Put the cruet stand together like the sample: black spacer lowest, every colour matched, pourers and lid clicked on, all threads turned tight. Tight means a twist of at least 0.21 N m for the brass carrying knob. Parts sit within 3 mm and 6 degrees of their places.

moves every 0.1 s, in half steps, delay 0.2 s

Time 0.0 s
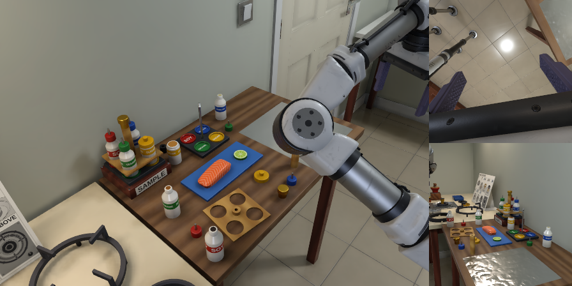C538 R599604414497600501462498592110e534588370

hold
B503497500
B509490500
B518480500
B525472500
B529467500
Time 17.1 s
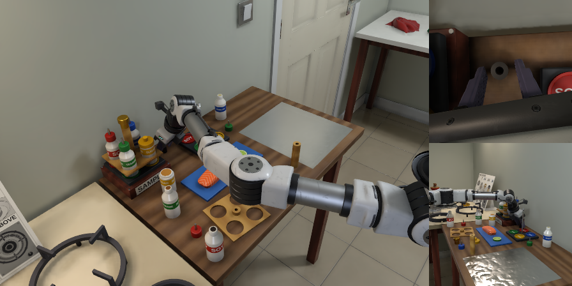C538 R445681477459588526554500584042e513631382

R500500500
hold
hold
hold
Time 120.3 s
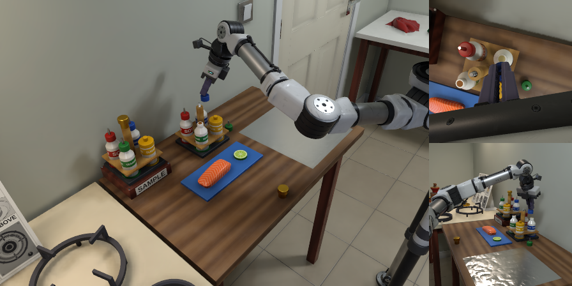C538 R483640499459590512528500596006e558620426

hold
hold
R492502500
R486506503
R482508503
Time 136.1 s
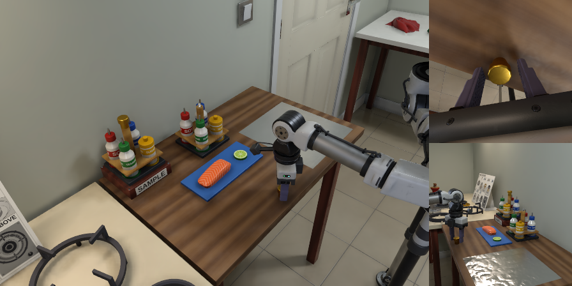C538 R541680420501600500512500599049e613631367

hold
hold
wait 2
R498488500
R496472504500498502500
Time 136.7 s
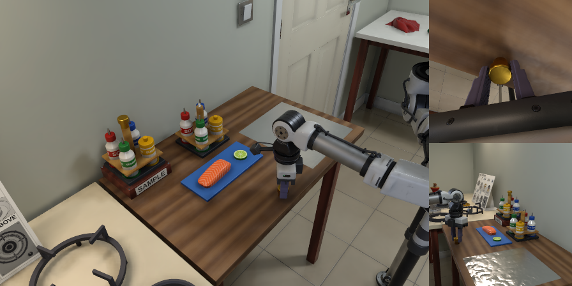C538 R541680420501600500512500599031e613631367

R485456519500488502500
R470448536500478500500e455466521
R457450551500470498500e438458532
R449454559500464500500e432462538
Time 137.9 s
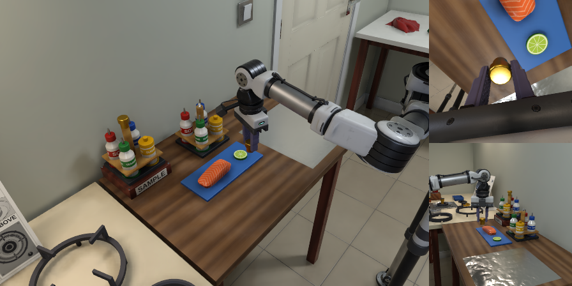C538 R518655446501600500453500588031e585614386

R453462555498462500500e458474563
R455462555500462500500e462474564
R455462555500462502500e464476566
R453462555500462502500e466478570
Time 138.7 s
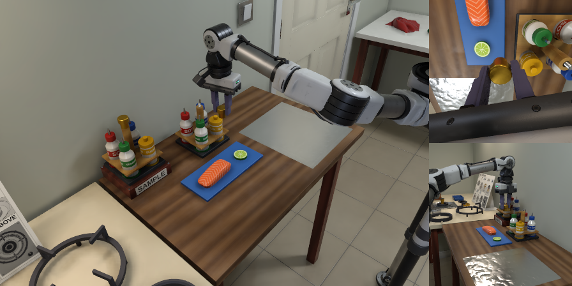C538 R498639470501600501413500549031e567603414

R449464559498462502500e476488608
R449474559498462502500e479494617
R455494557500466502500
R461512546500470502500
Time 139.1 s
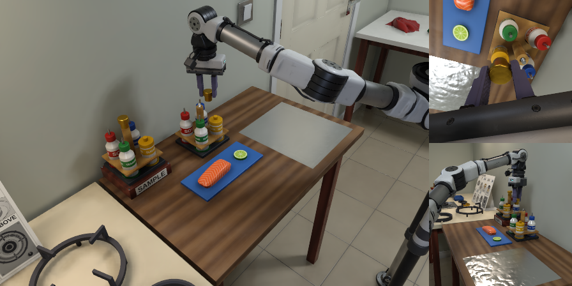C538 R487631482500600500402500522031e561600434

R474526528500482500500
R489528513500492500500
R496518502
hold
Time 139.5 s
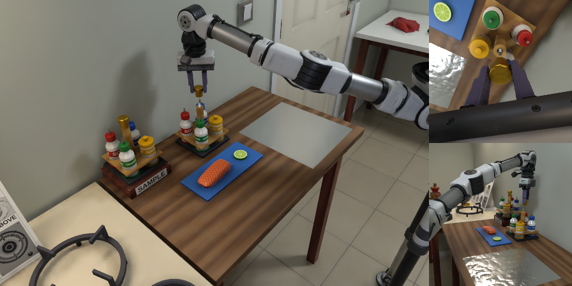C538 R480635491501600501400501504031e558602454

hold
hold
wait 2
R502502498
R502504494
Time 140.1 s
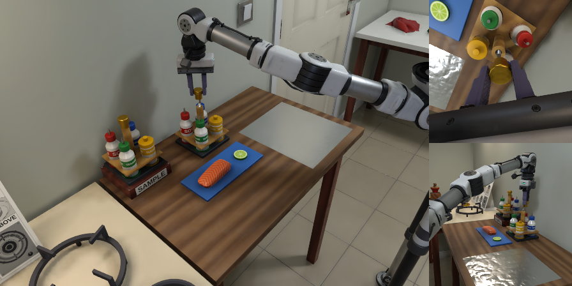C538 R480636491500600501400500504031e558604454

R500506492
R499508490
R500508492
R500508494
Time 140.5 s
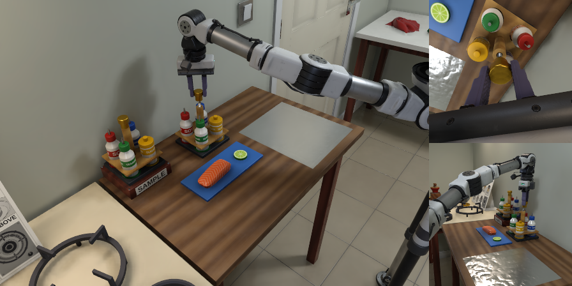C538 R480637490500600501400500504031e558604452

R500510496
R500510498
R500510500
R500510500
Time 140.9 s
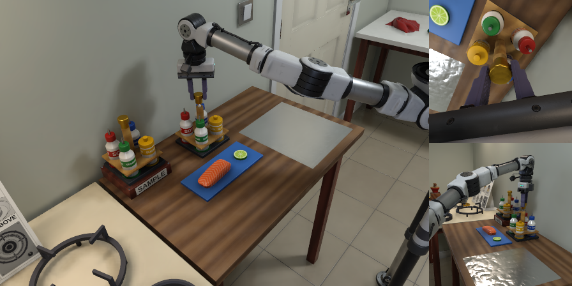C538 R480639488500600501400500504031e557605449

R500512500
R500510500
hold
R500504500
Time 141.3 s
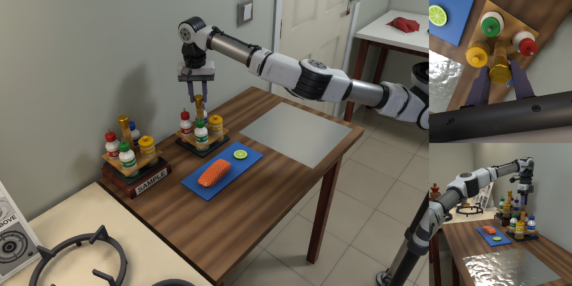C538 R480642488500600501400500504031e557606448

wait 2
R500504500500516498500
R500504500500536498500
R500504500500568500500e500496498
R500504500500596498500
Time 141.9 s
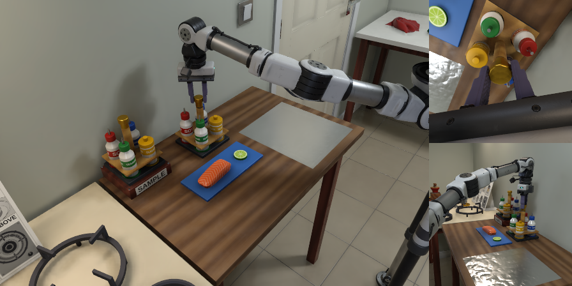C538 R480642488500600501400500508031e557606448

R500504500500608498500
R500504500500610498500
R500504500500612498500e500502502
R500502500500612498500
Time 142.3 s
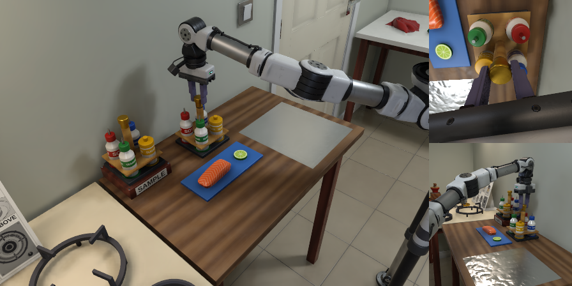C538 R480642488500600501417500556031e557606448

R500502502500612498500
R500502502500604498500
R500502502500566500500
hold
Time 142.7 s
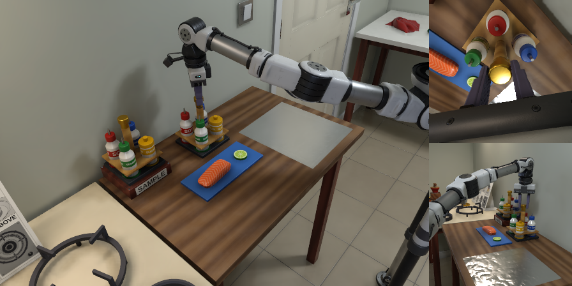C538 R480642488501600501494499600031e557607448

R500502502500504500500
hold
R500504502500502500511
Re500494500
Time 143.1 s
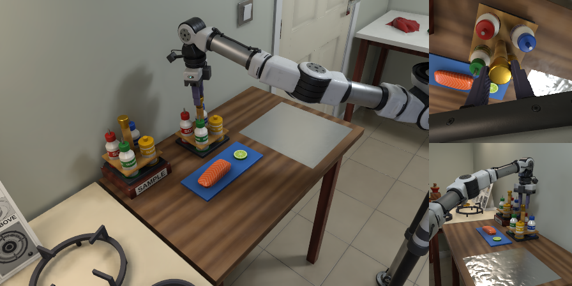C538 R480642488501600501523499597031e557608448

hold
hold
hold
hold
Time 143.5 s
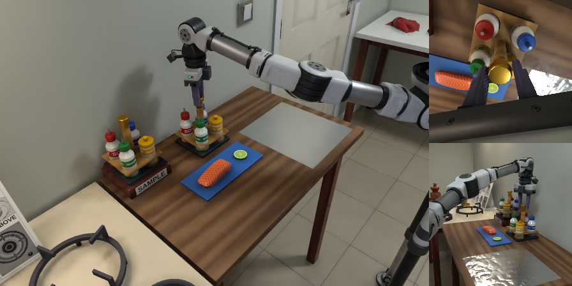C538 R480642489501600501524499597041e557607448

R500498498500492500500
R498498498500454500500
R500500500498416500500
R500500500498396500500e504494502
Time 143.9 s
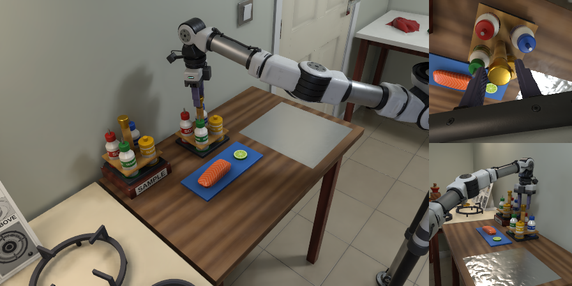C538 R480642488501600501518499598042e557607448

R500500502500392502500
R500498500500392502500
R500500500500392500500
R500500500500392500500e502494502
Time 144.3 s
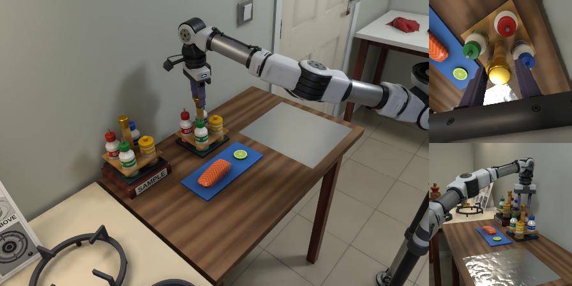C538 R480642489501600501454500589042e557607448

R500500500500392500500
R500498498500392500500
R500502500500392500500e500496500
R500502500500392500500
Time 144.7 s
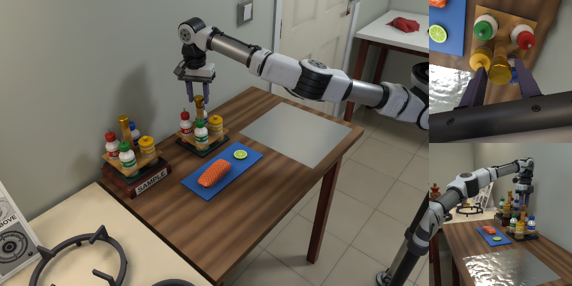C538 R480642488501600501402500520042e557606448

R500500500500392500500
R500500500500392500500e502496502
R500500500498392500500
R500498500498392500500
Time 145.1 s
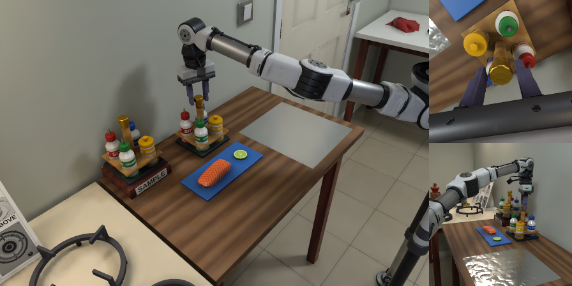C538 R480642488501600501417501444042e557606448

R500500500500392502500e500492498
R500500500500392502500
R500498498500392500500
R500500500500392500500
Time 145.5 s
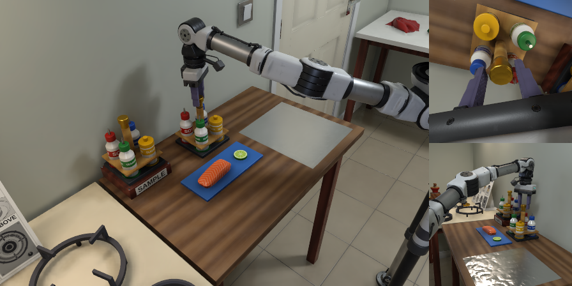C538 R480642488500600500482501402042e558605448

R500502500500392500500e502494500
R500500500500392500500
R500498500500392502500
R500502500500392502500e502492498
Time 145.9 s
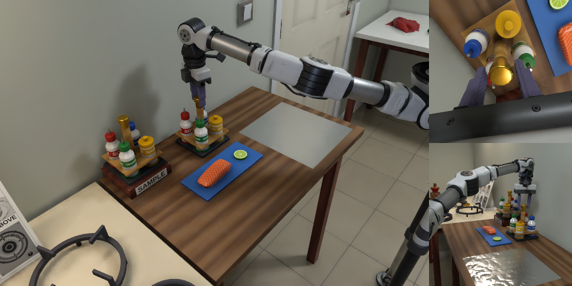C538 R480642488501600500558500419042e558604448

R500500500500392500500
R500498500500392500500
R500500500500392502500
R500500500500392502500e504490498
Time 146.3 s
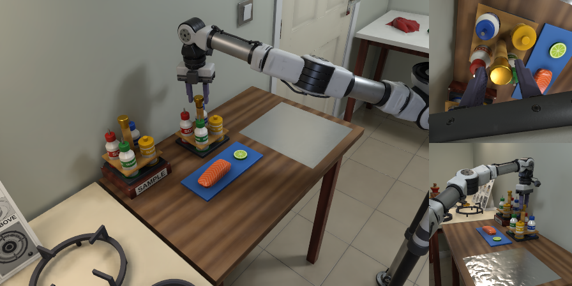C538 R480642488501600501599499484042e558603449

R500500500500398500500
R500498500500436500500
R500502500500476500500
hold
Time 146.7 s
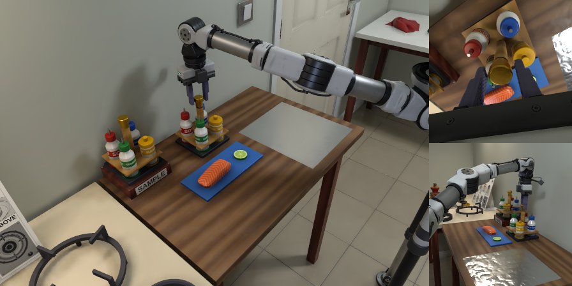C538 R480642489501600501583499556042e559601449

R500500500500500500480
hold
hold
hold
hold
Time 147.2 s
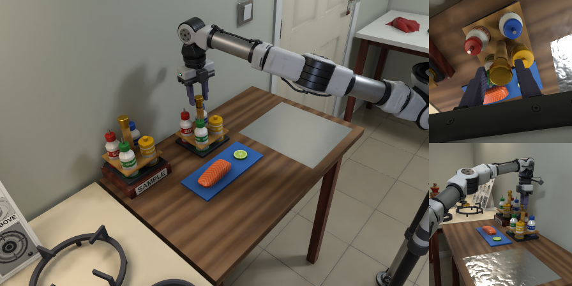C538 R480642488501600500581499559042e559602449

hold
R500500500500504500500
R500500500500516500500
R500502500500534500500
R500502500500564500500
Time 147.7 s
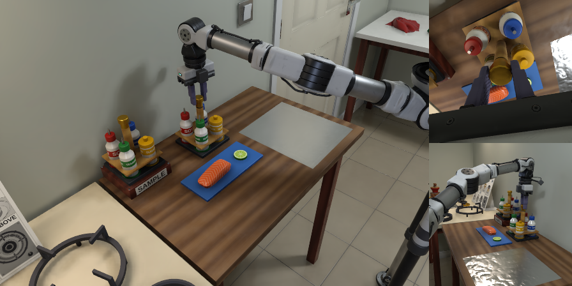C538 R480642488501600500581499559031e559602449

R500502500500590500500e500500496
R500502500500602500500
R500502500500606498500
R500502500500606498500
